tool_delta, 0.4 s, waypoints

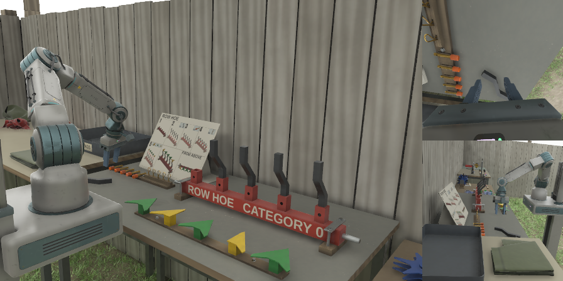R -415 439 1521, -19 97 16, -44 7 -90, 50. Base. Camera 552, 0 22 98, 100 -2 0

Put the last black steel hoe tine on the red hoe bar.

R405502550487465488500 B500500500
